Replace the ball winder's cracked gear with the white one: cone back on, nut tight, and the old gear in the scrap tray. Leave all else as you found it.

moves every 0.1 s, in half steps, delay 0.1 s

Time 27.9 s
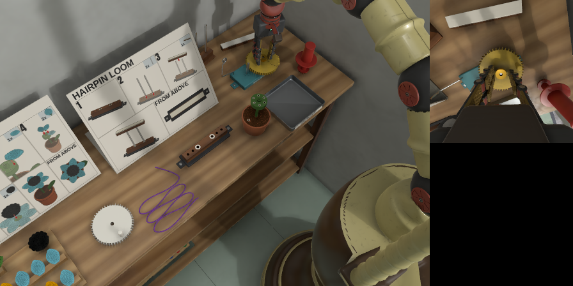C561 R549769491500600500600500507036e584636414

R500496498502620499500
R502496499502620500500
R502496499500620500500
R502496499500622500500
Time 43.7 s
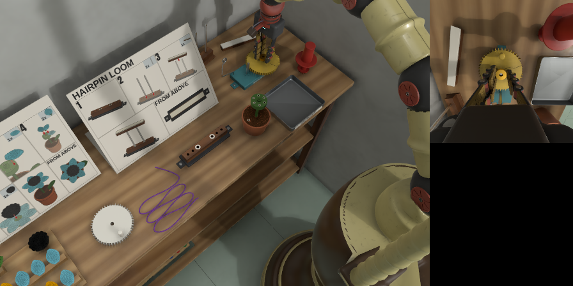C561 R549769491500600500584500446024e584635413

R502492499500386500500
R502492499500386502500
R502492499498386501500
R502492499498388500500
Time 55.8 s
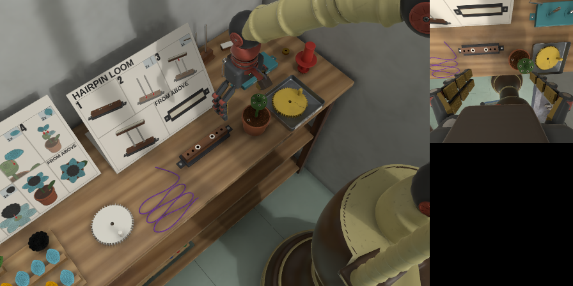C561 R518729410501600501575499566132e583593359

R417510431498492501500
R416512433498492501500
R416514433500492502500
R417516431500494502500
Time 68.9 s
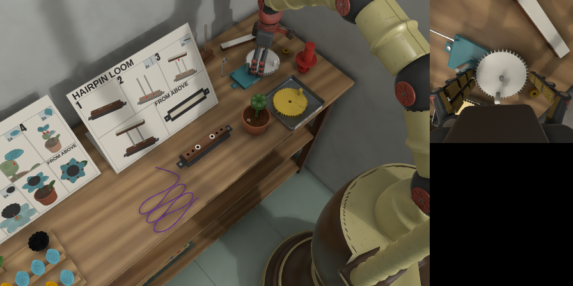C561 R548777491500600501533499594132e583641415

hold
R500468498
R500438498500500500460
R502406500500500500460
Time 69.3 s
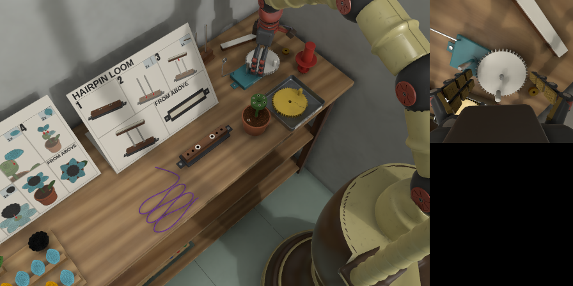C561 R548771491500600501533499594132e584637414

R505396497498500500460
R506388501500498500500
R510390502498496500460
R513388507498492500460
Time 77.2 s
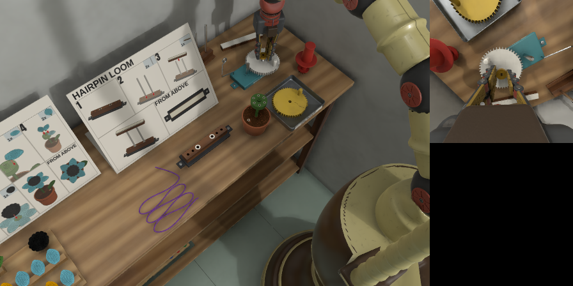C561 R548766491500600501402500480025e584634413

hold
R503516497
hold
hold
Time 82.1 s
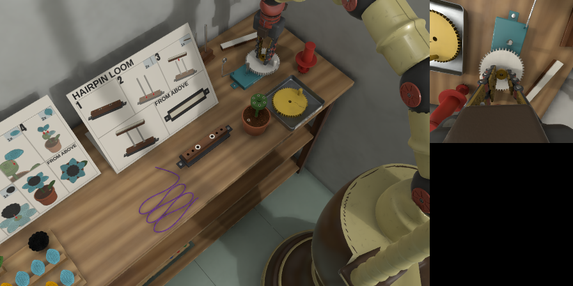C561 R549768491500600500432500573025e584636413

R501498502500622500500
R502498500500622500500
R504498501500622498500
R504498501500622498500
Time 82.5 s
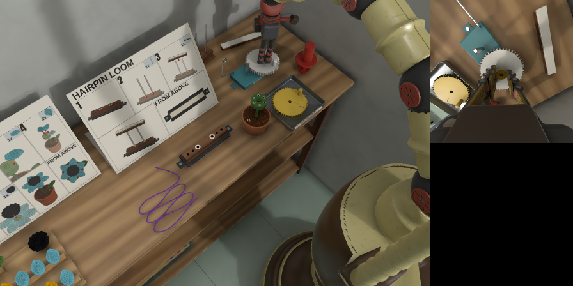C561 R549769491500600500515500599025e584636413

R504498501500622498500
R504498499502622499500
R504498499502620499500
R504498499500620498500
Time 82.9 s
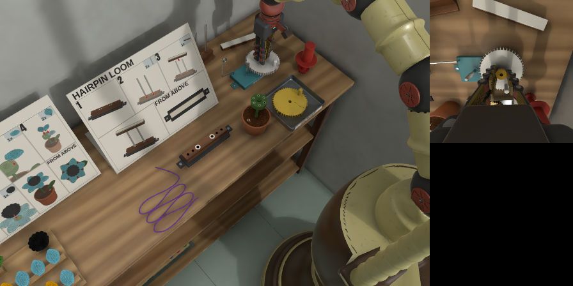C561 R549769491500600500586500550025e584636413

R504498499500622498500
R505498497500622498500
R503498497500620498500
R503498497500620498500
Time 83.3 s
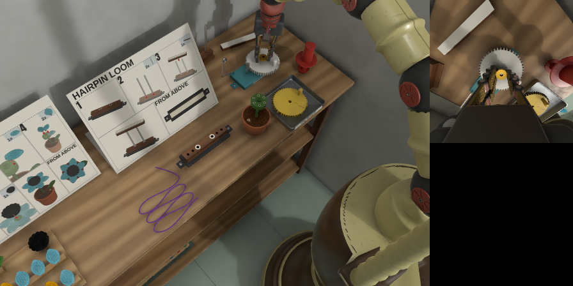C561 R549769491499600500593500464025e585636414

R503498497500622498500
R503498497500622498500
R501498496499620498500
R501498496499620498500
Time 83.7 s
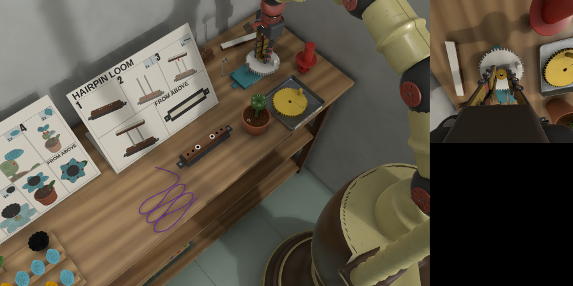C561 R549769491499600500530500405025e585635413

R501498496499620498500
R500498498499622498511
R500498498499622498500
R500498498500612500500
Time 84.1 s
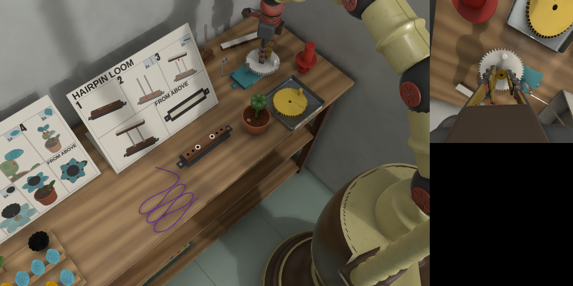C561 R549769491500600500453500412025e584636413

R500498500500570500500
R502496500500526500500
hold
R502496499500500500500
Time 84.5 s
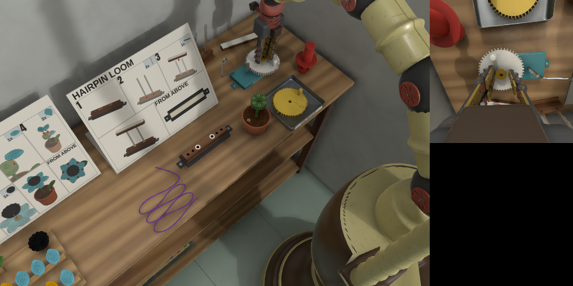C561 R549769491500600500421500439036e584636414

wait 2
R500496498500450500500
R502496499500400500500
R502496499500380502500
R502496499500380502500
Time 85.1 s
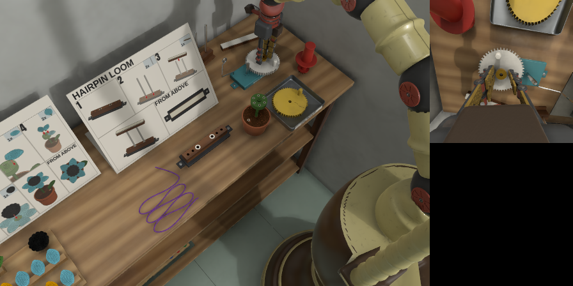C561 R549769491500600500447500415036e584636413

R502496499500380502500
R502496499500380500500
R502496499500380500500
R500496498500378502500
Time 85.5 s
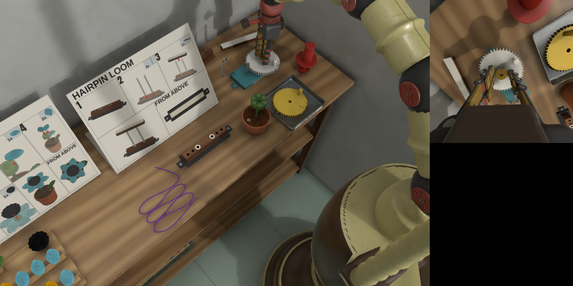C561 R549769491500600500543500410036e584636413

R502498499500378502500
R502498499500380500500
R502496499500380500500
R502496499498380501500
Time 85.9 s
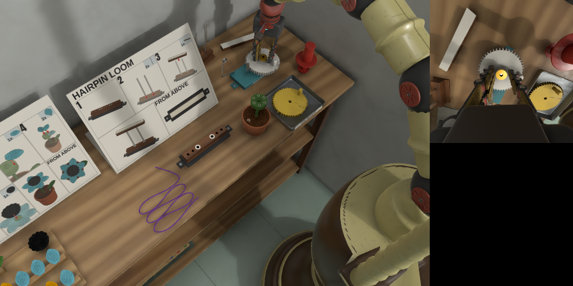C561 R549769491500600500598500478036e584636413

R502496499498380501500
R502498499500380500500
R500496500502378500500
R500496498500378502500
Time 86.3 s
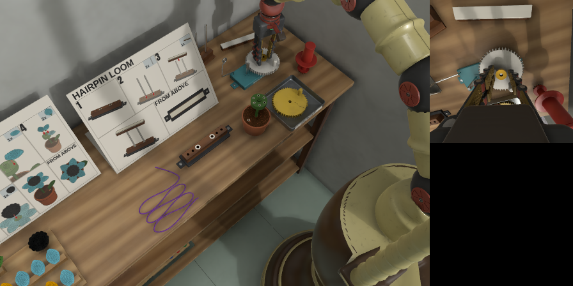C561 R549769491500600500585500553036e584636413

R502496499500380502500
R502498499500380502500
R502496499500380500500
R502496499500380500500
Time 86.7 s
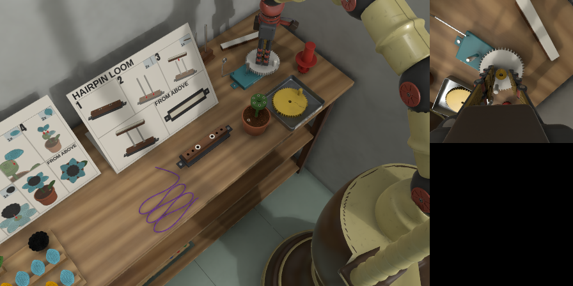C561 R549769491500600500500500600036e584636413

R500496498500380502500
R500496498500378502500
R502496499500378502500
R502496499500380502482
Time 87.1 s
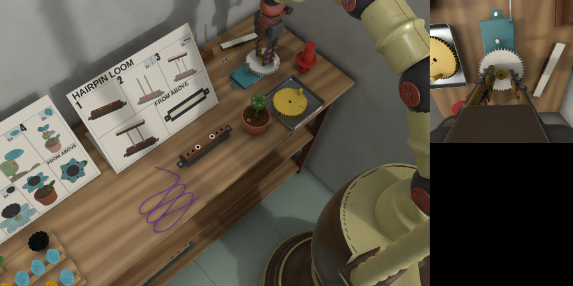C561 R549769491500600500429500571036e584636413

R500498498500380502500
R500496498500388500500
R500496498500430500500
R500496498502474500500
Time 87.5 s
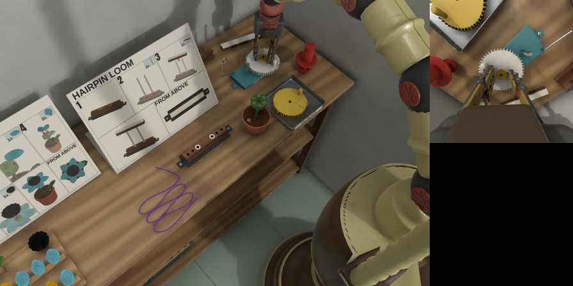C561 R549769491500600500400500491035e584636414

hold
R500496498500500502500
hold
R500496498500508500500
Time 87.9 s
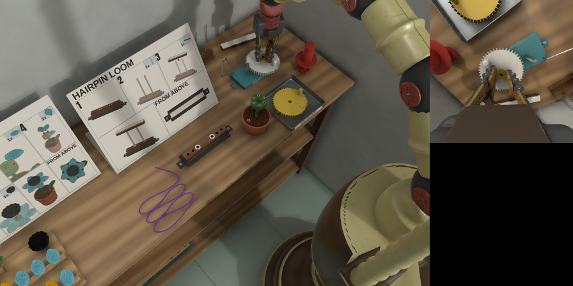C561 R549769491500600500402500479025e584636413

R500496498500550500490
R500496498500596500500
R500496498500618500500
R500496500500620498500
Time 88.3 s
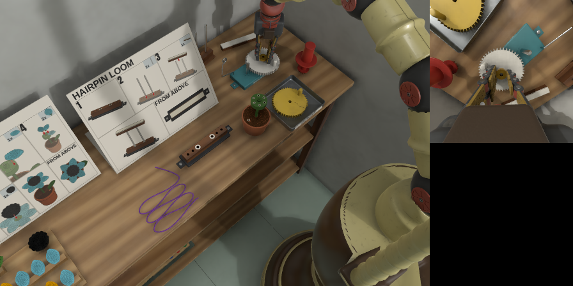C561 R549769491500600500403500526025e584636413

R500496500500622498500
R500496500500622498500
R500496500500622498500
R500496500500620498500
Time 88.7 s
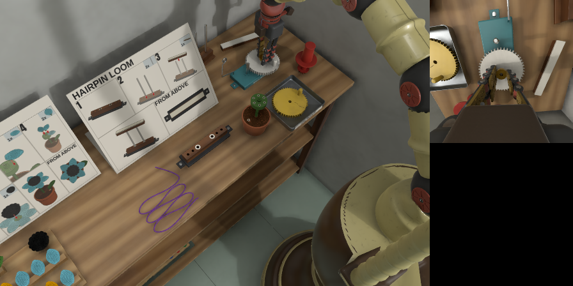C561 R549769491500600500460500592024e584636414

R500496500500620498500
R502496500500622498500
R502496500500622498500
R502496500500622498500
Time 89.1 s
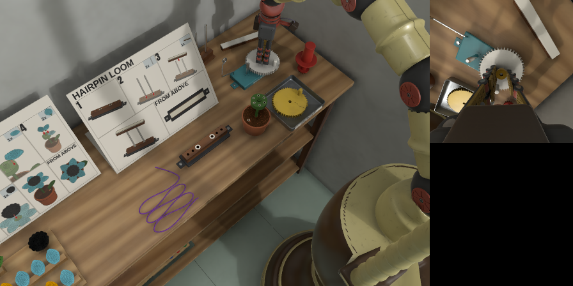C561 R549769491500600500536500593024e584636413

R502496500502622499500
R502496500502620499500
R502496500502620499500
R502496499502622499500
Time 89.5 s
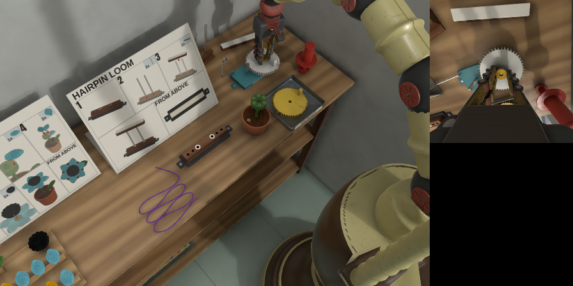C561 R549769491500600499598500519024e584636414

R502496499500622498500
R502496499500620498500
R502496499500620498500
R502496499500620498500
